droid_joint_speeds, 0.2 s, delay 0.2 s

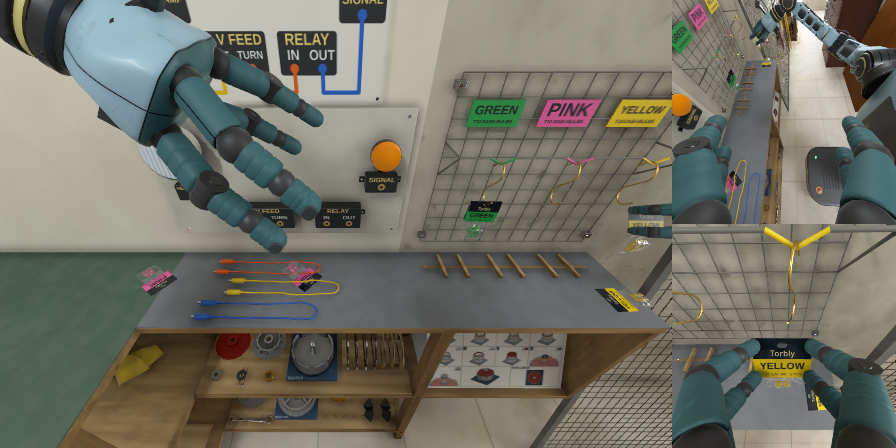R joints -1 68 38 93 76 -71 78, 516 -580 236, 81 0 -58, 0 -100 0, 44, tips 19 -31 131, 19 29 131, -19 28 131, -19 -32 130. L joints 94 38 -36 112 -62 88 -93, 334 32 428, 8 -77 -63, -100 -2 -9, 112, tips 19 66 131, 19 -66 131, -19 -66 131, -19 66 131. Torso joints 622. Base. Head 0 37. Camera 140 -2 516, 80 0 -61, 0 -100 0

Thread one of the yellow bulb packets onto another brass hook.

[0.00, 0.00, 0.00, 0.00, 0.00, 0.00, 0.00, 0.74, 0.000, 0.000, 0.000, 0.000, 0.000, 0.000, 0.000, 0.000, 0.000, 0.000, 0.000, 0.000, 0.00, 0.00, 0.00, 0.00, 0.00, 0.00, 0.00, 0.00, 0.000, 0.000, 0.000, 0.000, 0.000, 0.000, 0.000, 0.000, 0.000, 0.000, 0.000, 0.000, 0.000, 0.000, 0.000, 0.00, 0.00, 0.00]
